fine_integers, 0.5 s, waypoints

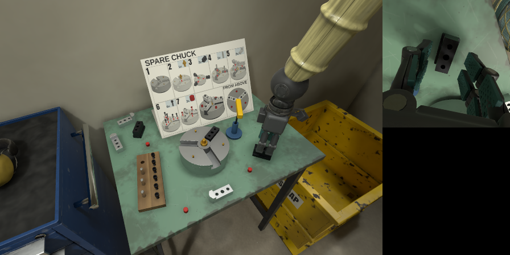R 540 -366 69, 1 0 -100, -61 79 -1, 52. Camera 297 52 582, 61 -34 -71, -52 -85 -4
54034,-36583,6856,-10045,29604,-14,5198

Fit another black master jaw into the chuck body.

54115,-36519,6778,-10032,29607,-11,5197
